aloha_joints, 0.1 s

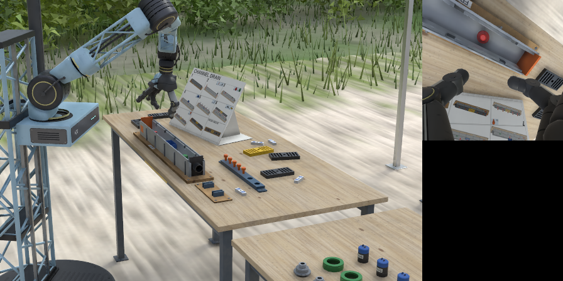R joints -6 53 68 113 -52 53 -48, 375 511 141, -13 9 -99, -83 54 15, 65, tips 0 -54 176, 30 125 157, 0 34 163, -30 123 158. Torso joints 502. Base. Camera 1033 -2410 925, -14 94 -30, 99 15 0
[-0.096, 0.930, 1.194, 1.970, -0.911, 0.932, -0.845, 0.43, 0.000, -0.054, 0.176, 0.030, 0.125, 0.157, 0.000, 0.034, 0.163, -0.030, 0.123, 0.158, 0.502, 0.000, 0.000, 0.000]

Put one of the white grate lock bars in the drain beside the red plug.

[-0.165, 0.970, 1.191, 1.912, -0.932, 0.968, -0.878, 0.35, 0.000, -0.043, 0.168, 0.030, 0.126, 0.156, 0.000, 0.032, 0.160, -0.030, 0.126, 0.157, 0.502, 0.000, 0.000, 0.000]
